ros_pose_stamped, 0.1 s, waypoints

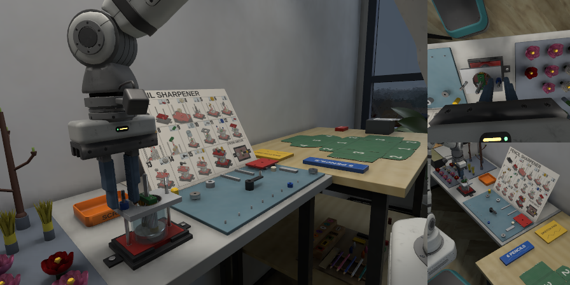R 513 245 98, 0 0 -100, 18 98 0, 22. Camera 184 458 245, 57 -80 -19, -82 -58 -5
pose: {position: {x: 0.5132, y: 0.2450, z: 0.0976}, orientation: {x: 0.090, y: 0.996, z: -0.001, w: 0.002}}
gripper: {position: 0.0223}

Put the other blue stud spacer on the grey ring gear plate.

pose: {position: {x: 0.5106, y: 0.2383, z: 0.1344}, orientation: {x: 0.094, y: 0.996, z: 0.000, w: 0.002}}
